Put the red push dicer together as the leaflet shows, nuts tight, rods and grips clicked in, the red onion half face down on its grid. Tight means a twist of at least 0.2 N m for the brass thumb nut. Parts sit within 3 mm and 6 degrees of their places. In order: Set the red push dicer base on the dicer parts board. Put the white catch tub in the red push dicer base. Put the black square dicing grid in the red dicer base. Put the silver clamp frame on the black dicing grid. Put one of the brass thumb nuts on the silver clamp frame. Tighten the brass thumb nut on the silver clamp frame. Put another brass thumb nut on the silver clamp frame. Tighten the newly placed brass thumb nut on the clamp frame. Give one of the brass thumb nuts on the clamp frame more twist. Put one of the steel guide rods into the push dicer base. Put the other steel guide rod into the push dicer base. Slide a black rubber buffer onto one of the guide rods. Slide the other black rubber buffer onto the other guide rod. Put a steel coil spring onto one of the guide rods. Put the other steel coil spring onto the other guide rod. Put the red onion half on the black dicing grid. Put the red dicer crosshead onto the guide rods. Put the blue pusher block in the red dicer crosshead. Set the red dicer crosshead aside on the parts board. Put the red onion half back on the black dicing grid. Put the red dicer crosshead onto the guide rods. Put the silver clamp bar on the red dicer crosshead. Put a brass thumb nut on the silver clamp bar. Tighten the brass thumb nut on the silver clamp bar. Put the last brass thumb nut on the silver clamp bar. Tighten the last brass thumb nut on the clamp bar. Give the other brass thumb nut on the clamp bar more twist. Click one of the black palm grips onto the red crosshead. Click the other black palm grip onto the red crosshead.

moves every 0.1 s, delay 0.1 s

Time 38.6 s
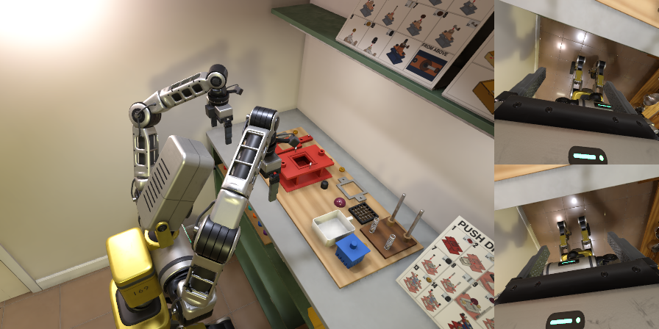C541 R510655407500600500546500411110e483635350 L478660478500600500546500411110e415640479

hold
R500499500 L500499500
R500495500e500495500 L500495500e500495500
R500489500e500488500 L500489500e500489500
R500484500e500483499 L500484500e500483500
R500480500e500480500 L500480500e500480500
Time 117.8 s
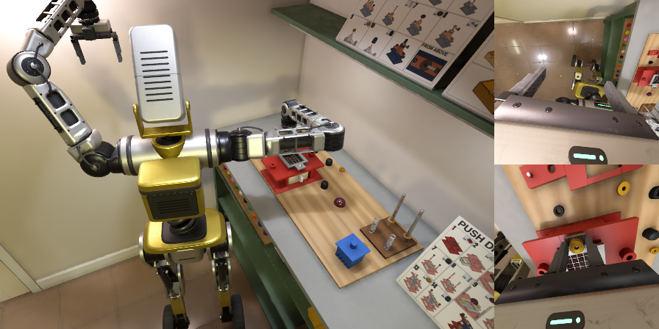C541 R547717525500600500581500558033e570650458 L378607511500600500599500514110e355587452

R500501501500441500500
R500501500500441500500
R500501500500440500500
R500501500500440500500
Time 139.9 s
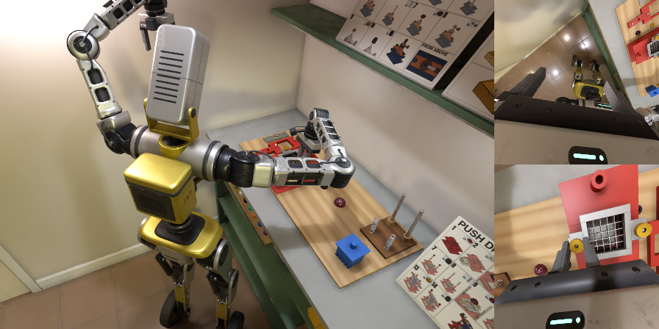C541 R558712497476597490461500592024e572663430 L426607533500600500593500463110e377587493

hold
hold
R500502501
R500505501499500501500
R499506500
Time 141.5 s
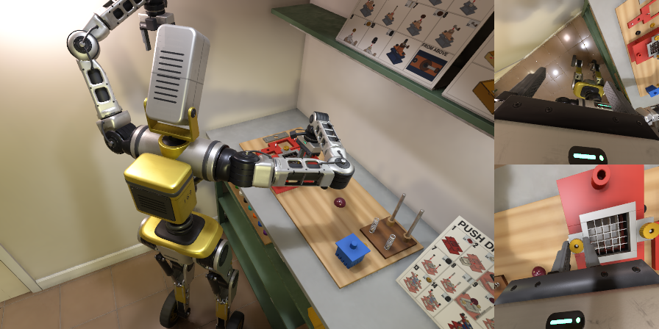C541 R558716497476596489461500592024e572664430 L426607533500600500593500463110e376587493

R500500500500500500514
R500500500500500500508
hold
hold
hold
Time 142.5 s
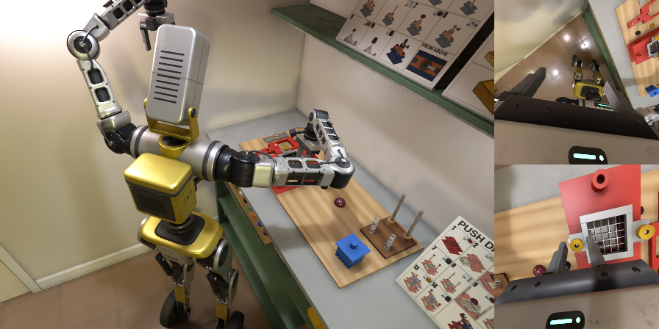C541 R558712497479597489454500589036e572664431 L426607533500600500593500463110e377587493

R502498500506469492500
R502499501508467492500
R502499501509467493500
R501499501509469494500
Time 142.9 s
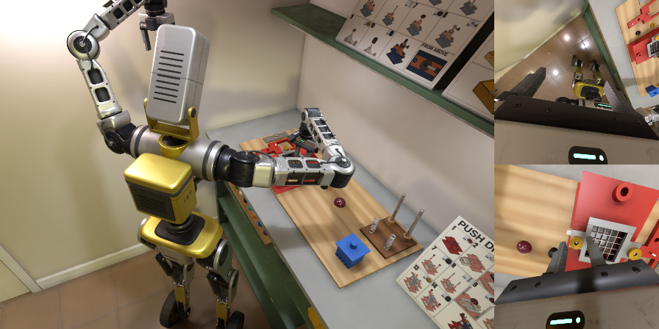C541 R559712497495600494418500558036e573663429 L426607533500600500593500463110e377587493

R499499501506478496500
R498499500504488498500
R498502500502495499500
R499506500
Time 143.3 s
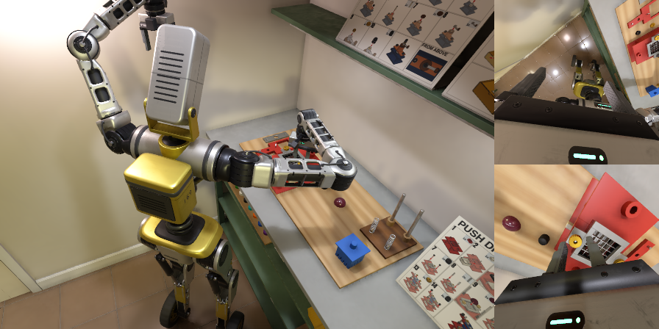C541 R558712497500600500407500538036e573663427 L426607533500600500593500463110e377587493

R500509499
R501509499
R500508500
R500507500
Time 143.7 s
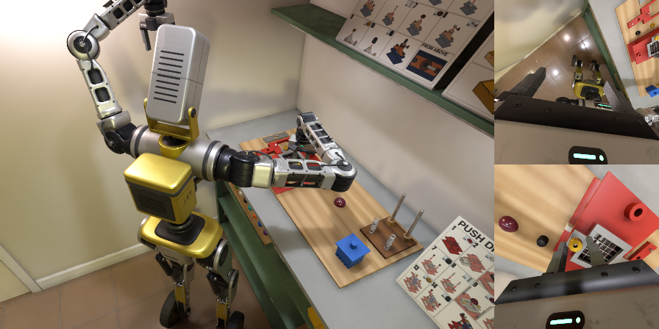C541 R558715497500600500408500538036e573664426 L426607533500600500593500463110e377587493

R500505500
R500503500
hold
hold
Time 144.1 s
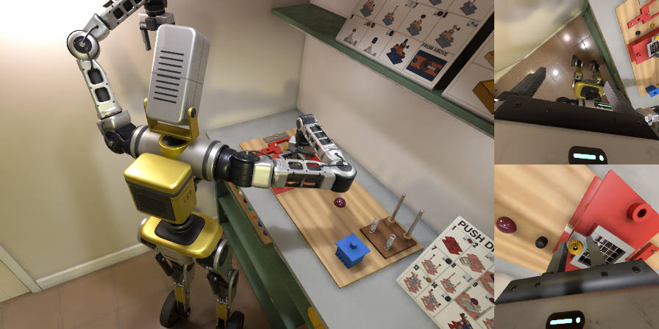C541 R558717497500600500408500538036e573664426 L426607533500600500593500463110e376587493

hold
R500500500500511500464
R500500500500524501500
R500500500500539501500e500498501
R498500501500550500500
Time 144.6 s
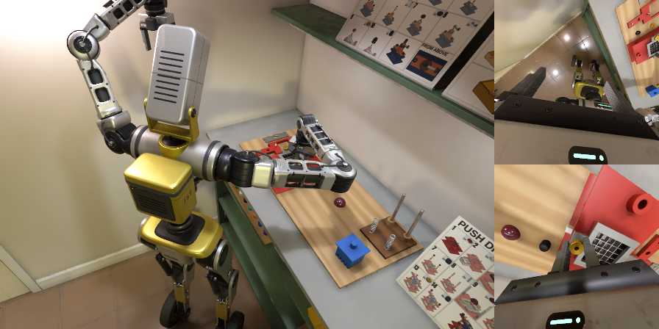C541 R559717497500600500419500559024e573664426 L426607533500600500593500463110e377587493

R498500501500556500500
R498500501500558500500
R498500501500558500500
R499500501500558500500
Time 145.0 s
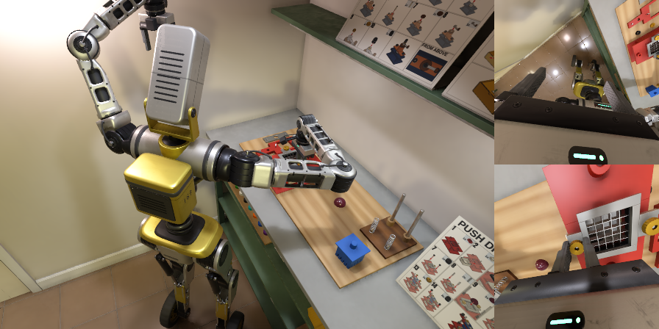C541 R558717497500600500489500599023e572664426 L426607533500600500593500463110e376587493

R499500500500558500500e500499501
R499500500500557500500
R499500500500557501500
R499500499500558500500
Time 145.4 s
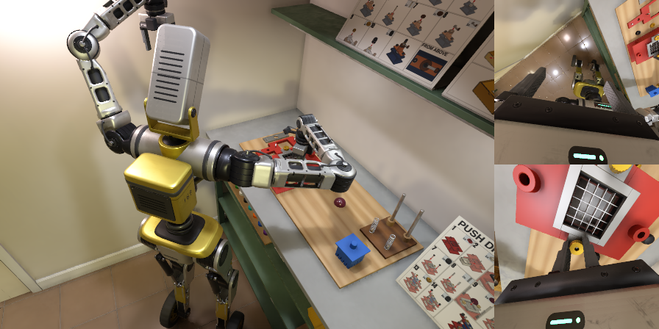C541 R558717497500600500568500573023e572665427 L426607533500600500593500463110e376587493

R499500499500558500500
R498500499500557500500
R498500499500557500500e501498498
R497500498500557501500
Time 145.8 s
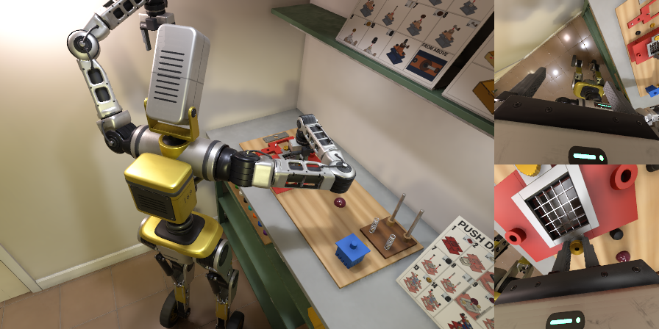C541 R559717497500600500600500496023e572665427 L426607533500600500593500463110e377587493

R497500498500557501500
R497500498500558501500
R496500499500558501500
R496500499500557501500
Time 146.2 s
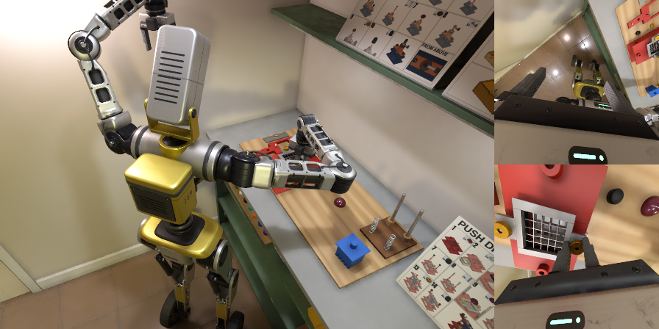C541 R559717497501600500562500421023e572666426 L426607533500600500593500463110e377588493

R496500499500557501500
R496500500500557501500
R495500500500557501500e500499500
R495500500500557501500e500498500
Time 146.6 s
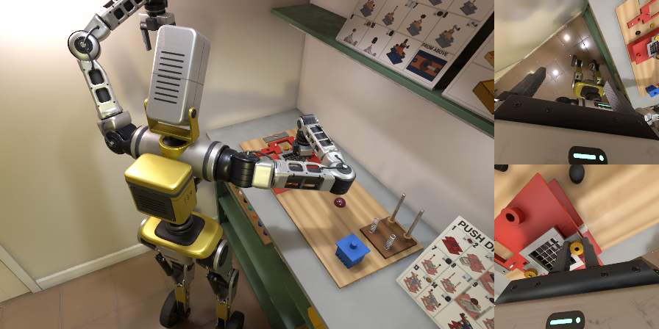C541 R559717497501600500481500402023e572666426 L426607533500600500593500463110e377587493

R496500501501557501500
R496500501501553501500
R496500501501533501500
R496500502501512501500
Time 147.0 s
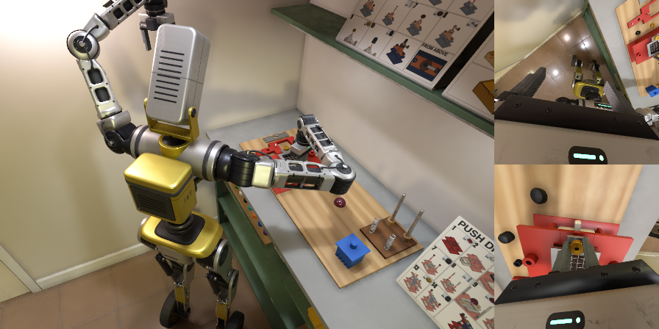C541 R559717497500600500417500444023e572666426 L426607533500600500593500463110e376587493

hold
hold
R499500500500500500500
hold
hold
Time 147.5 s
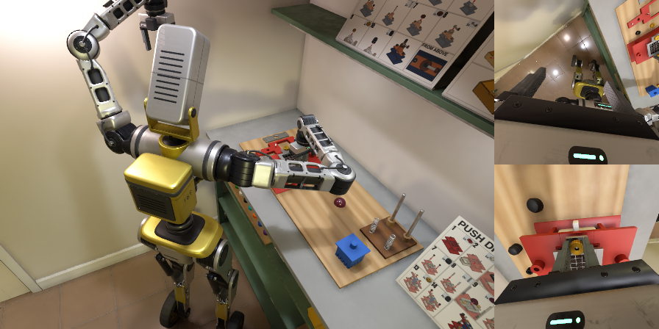C541 R559717497500600500414500449023e572666426 L426607533500600500593500463110e376587493

hold
R500500500500500500500
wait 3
R500500500500498500514
R498500501500487500509
R497500502500475500500
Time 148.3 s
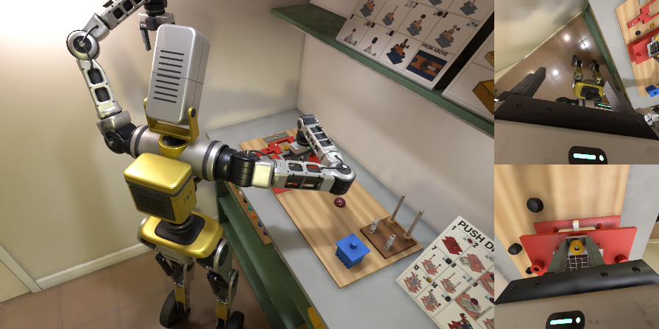C541 R559717497500600500418500443032e572666426 L426607533500600500593500463110e376587493

R498500501500460500500
R499500500500448500500
R500500500500443501500
R500500500500441501500
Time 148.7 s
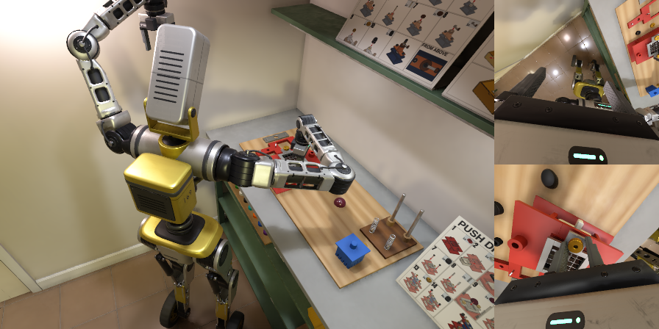C541 R558717497500600500475500403032e572667427 L426607533500600500593500463110e376587493

R500500500500441500500
R500500500500441500500e501496499
R500500500500441500500
R501500500500441500500
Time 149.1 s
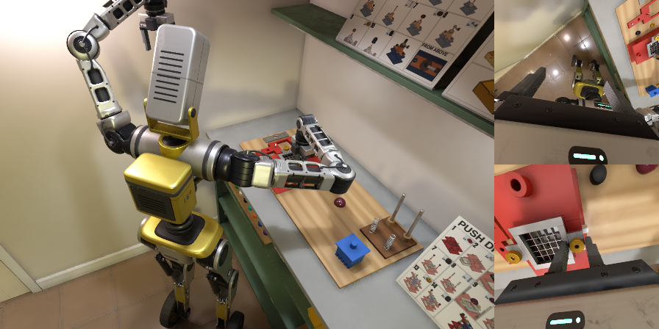C541 R558717497500600500559500419032e572665426 L426607533500600500593500463110e376587493

R500500500500440500500
R500500500500440500500
R500500500500441500500
R500500500500441500500
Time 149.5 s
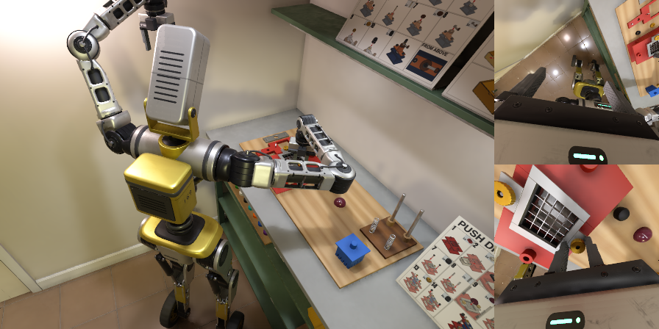C541 R558717497500600500600500495032e572666426 L426607533500600500593500463110e377587493

R500500500500441500500e501496498
R500500500500441500500
R500500500500441500500
R500500500500441500500
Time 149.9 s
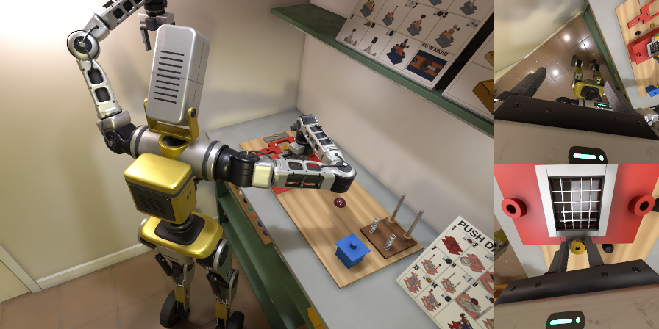C541 R558717497500600500568500574032e572665427 L426607533500600500593500463110e377587493

R500500500500441500500
R500500500500441500500
R500500500500441500500
R500500500501441500500
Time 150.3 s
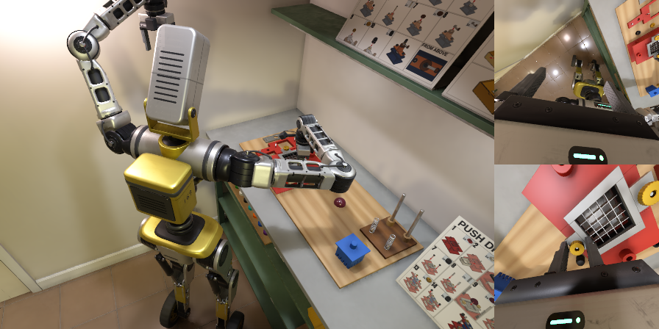C541 R558717497500600500486500599032e572665427 L426607533500600500593500463110e377587493

R500500500501441500500e500496500
R500500500500441500500
R500500500500440500500
R500500500500444500500
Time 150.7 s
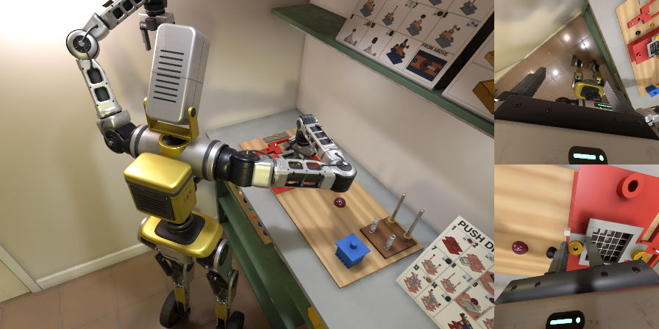C541 R558717497500600500414500552032e573664426 L426607533500600500593500463110e376587493

R500500500500465500500
R500500500
hold
hold
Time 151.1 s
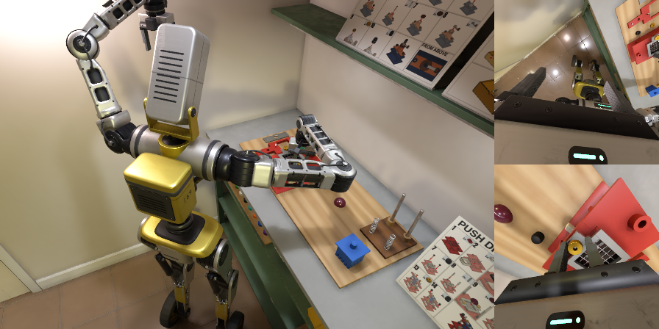C541 R558717497500600500403500523032e573664426 L426607533500600500593500463110e376587493

R500500500500511500468
R500500500500524500500
R500500500500540500500
R498500501500552500500e501498499
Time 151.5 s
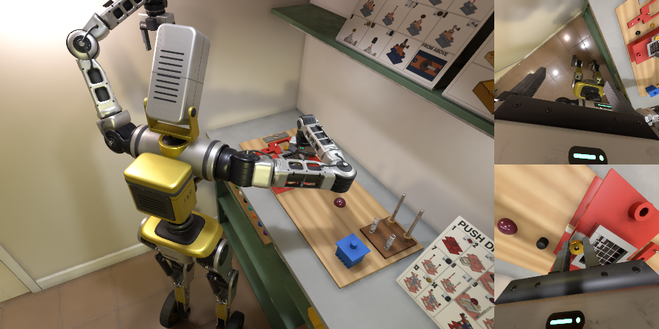C541 R559717497500600500416500554023e573664426 L426607533500600500593500463110e376587493

R498500501500558500500
R499500501500560500500
R499500501500560500500
R499500500500560500500
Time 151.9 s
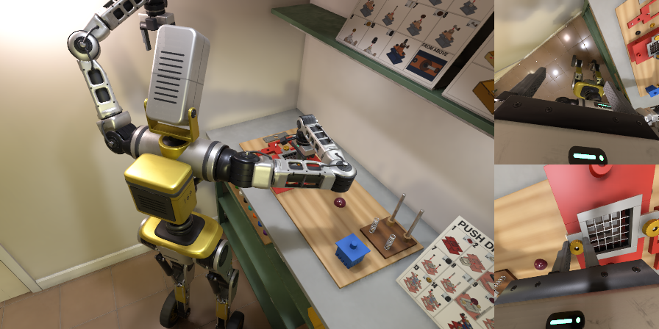C541 R558717497500600500488500599023e573664426 L426607533500600500593500463110e377588493

R499500500500559500500
R499500500500559500500
R499500500500560500500
R499500500500560500500e500499500
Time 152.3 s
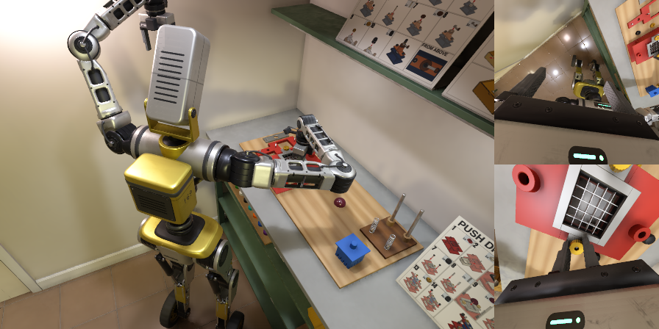C541 R559717497500600500569500572023e572665427 L426607533500600500593500463110e377588493

R499500499500559500500
R498500499500559500500
R498500499500559500500
R498500499500559500500
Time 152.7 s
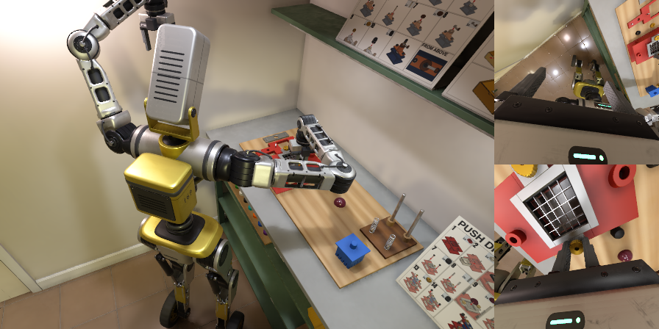C541 R559717497500600500600500492023e572665426 L426607533500600500593500463110e376587493

R498500499500559500500
R497500499500559500500e500499501
R497500499500559500500
R497500499500559501500
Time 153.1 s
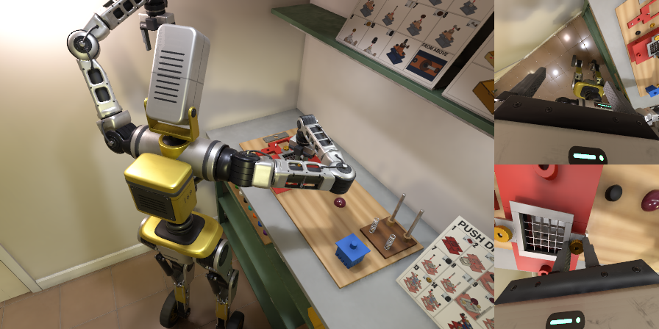C541 R559717497501600500557500418023e572666426 L426607533500600500593500463110e376587493

R497501499500560501500
R497501500500559501500
R497501500500559501500
R497501500500559501500e500499501
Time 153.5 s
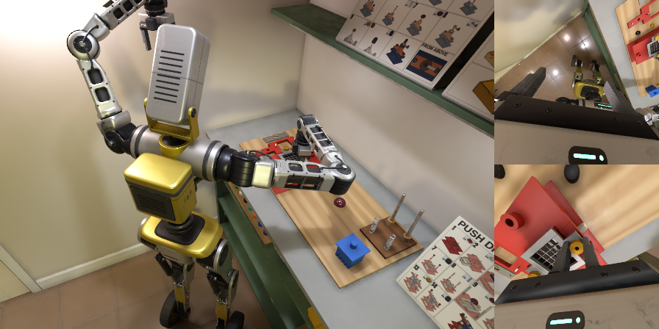C541 R559717497501600500472500404023e572667426 L426607533500600500593500463110e376587493

R497501500500559501500
R497501500500555501500
R497501501500535500500
R497501501500513500500
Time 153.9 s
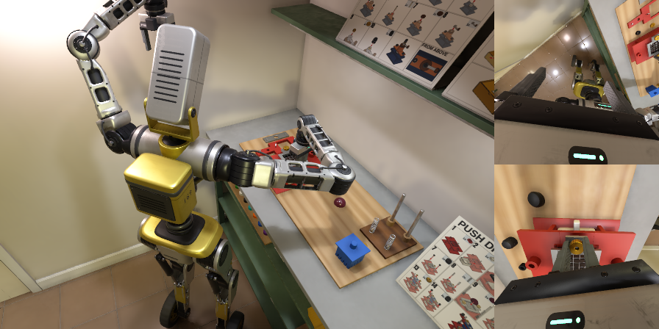C541 R559717497500600500415500447023e572667426 L426607533500600500593500463110e376587493

hold
hold
R500500500500500500500
hold
hold
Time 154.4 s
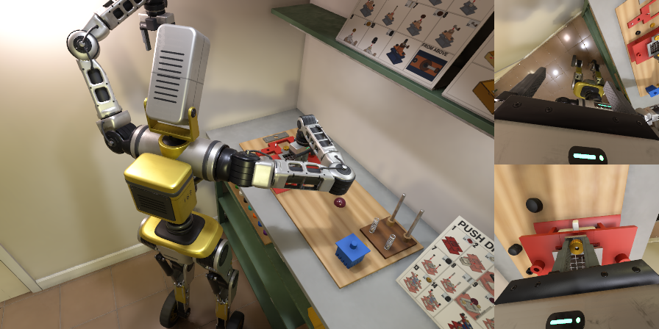C541 R559717497500600500414500449023e572667426 L426607533500600500593500463110e376587493

hold
R498500501500488500515
R497501501500475500509
R498501501500460500500
R500501500500448500500
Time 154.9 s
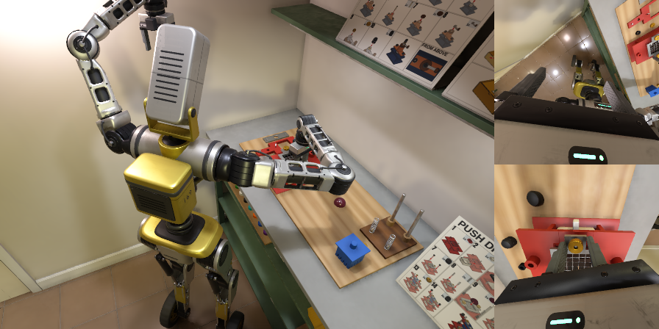C541 R558717497500600500429500429032e572667427 L426607533500600500593500463110e376587493

R500501500500442500500
R500501499500440500500
R500501499500440500500
R501501500500441500500e501495499
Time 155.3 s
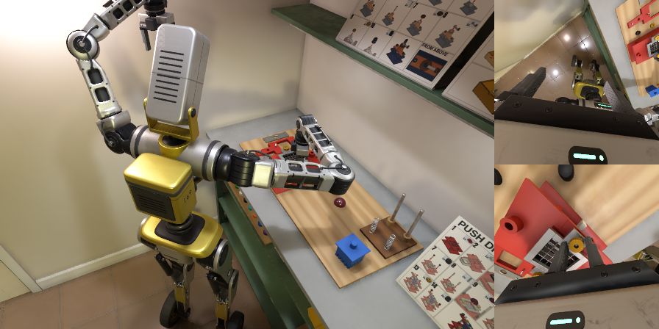C541 R558717497500600500507500400032e572667426 L426607533500600500593500463110e376587493

R501501500500441500500
R501501500500441500500
R500501501500440500500
R500501501500440500500
